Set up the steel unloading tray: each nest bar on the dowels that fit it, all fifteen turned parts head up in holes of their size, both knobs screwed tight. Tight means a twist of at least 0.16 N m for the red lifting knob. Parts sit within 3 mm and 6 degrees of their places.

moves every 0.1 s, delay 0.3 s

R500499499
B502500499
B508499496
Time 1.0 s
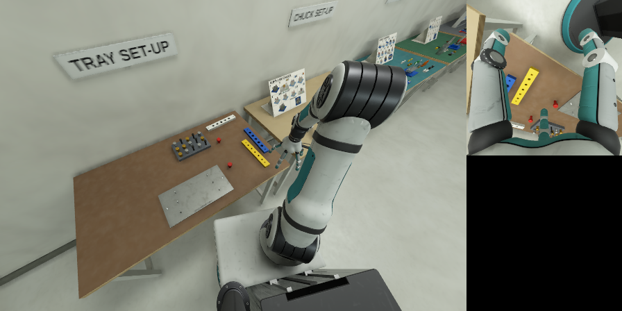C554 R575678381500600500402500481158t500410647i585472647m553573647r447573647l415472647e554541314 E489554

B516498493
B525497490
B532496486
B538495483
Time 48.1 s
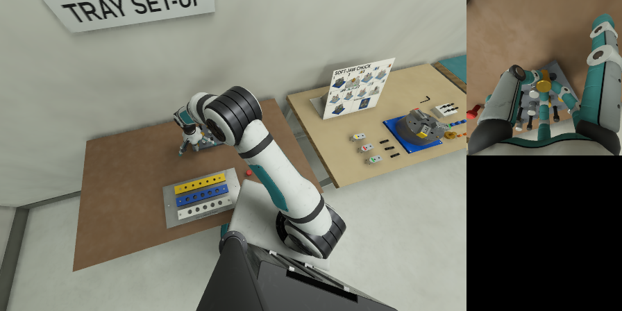C566 R451700355500600500466500594021t500482645i599468640m511515646r489516645l401468640e504564303 E518566

R525498450499496499500i496502502
R525499450499496499500
R525499450500496500500i497501502
R525499450500496500500
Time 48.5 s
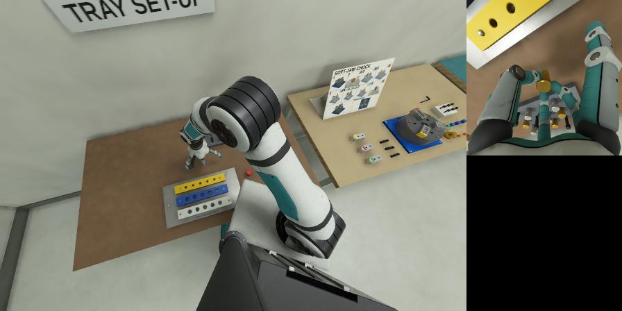C566 R460699337500600500461499592021t500482645i593469643m511514645r489516645l403468641e507555295 E518566

R525500450499497500500
R525502452499497500500
R521504461499497500500i500500499
R515506471
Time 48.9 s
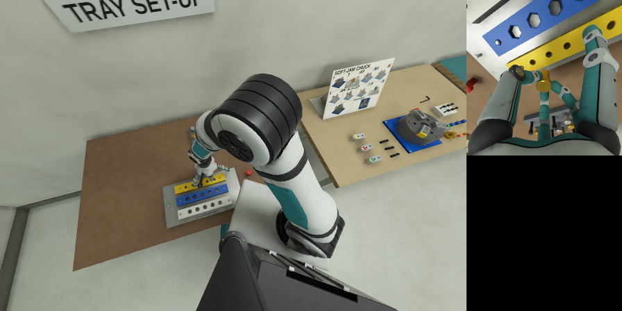C566 R471699315500600501455499589021t500482645i590471645m511514645r489516645l404469642e510547286 E518566

R508504485500499500500
R503501495
hold
hold
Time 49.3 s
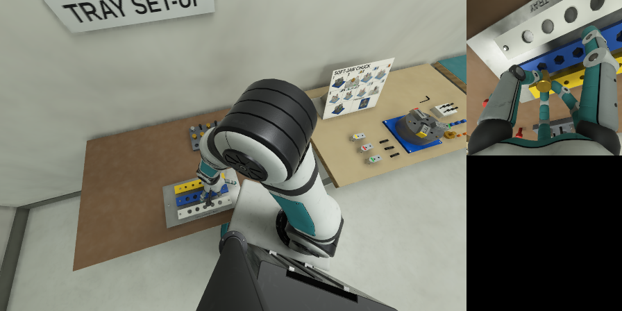C566 R480702297500600500452500588021t500482645i589471645m511514645r489516645l404469642e511544279 E518566

hold
hold
R501499501
hold
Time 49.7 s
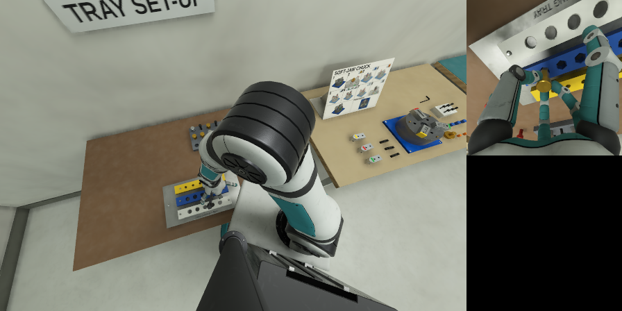C566 R480702297500600500451500587021t500482645i590471644m511514645r489516645l404469642e511544279 E518566

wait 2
R501500499500501500500
R500502499500504500500
R500504499500505500500
R501504499
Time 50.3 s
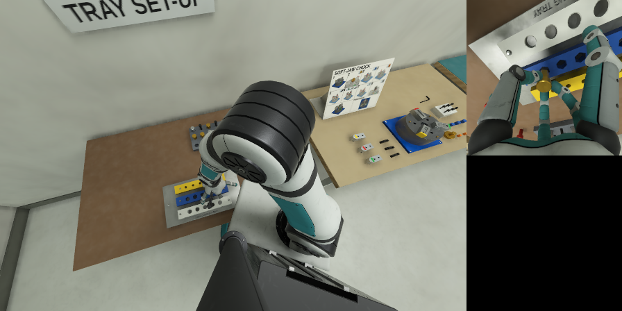C566 R480702297500600500451500587021t500482645i590471644m511514645r489516645l404469642e511544279 E518566

R501504499
R501504500
R501504500
R501504500
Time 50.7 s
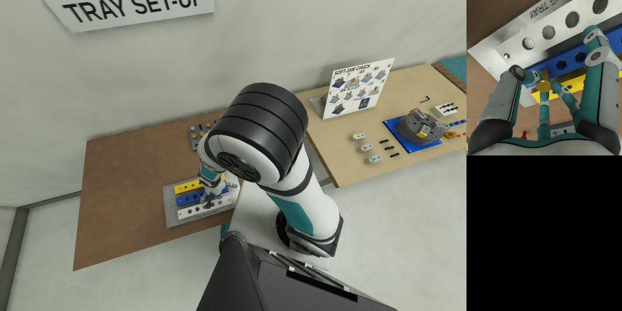C566 R480704297500600500456500590021t500482645i590471644m511514645r489516645l404469642e509545280 E518566

R501504499
R501504499i499500501m487483487r511484489
R501504500
R501504500
